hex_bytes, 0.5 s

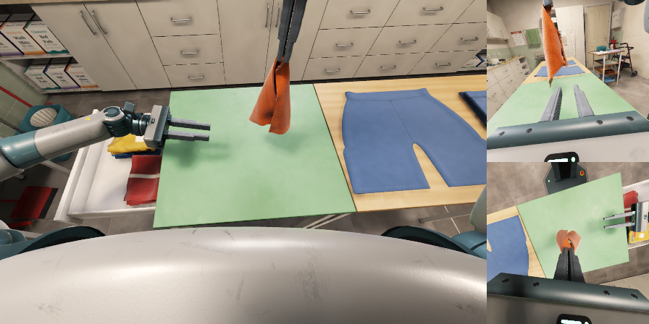R 86 248 377, 0 100 -1, -94 0 34, 3. L -117 486 349, 98 18 -1, -1 -1 -100, 30. Base. Head 0 63. Camera 1467, 0 89 45, 100 0 0

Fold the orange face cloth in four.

8028006EE800800800F938DA7E79C5793A887FEC40800800800800800
